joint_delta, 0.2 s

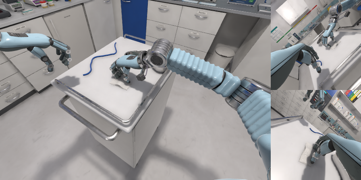R joints 48 50 -39 109 55 -57 15, 562 -50 932, 0 0 -100, 74 67 0, 44, tips 16 59 127, 25 119 127, 6 119 127, -11 119 123, -27 122 106. L joints 78 85 -69 99 123 -43 -34, 558 190 1051, 1 0 -100, -57 82 0, 39, tips 16 -61 127, 25 -117 127, 7 -117 127, -11 -118 122, -28 -120 106. Torso joints 383. Camera 125 -16 1338, 65 -14 -75, -21 -98 0

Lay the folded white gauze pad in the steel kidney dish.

R498500499499499502499489t500505499i500495500m500495500r500495500l500495500 L500499500499500500500501t500501500i500500500m500500500r500500500l500500500
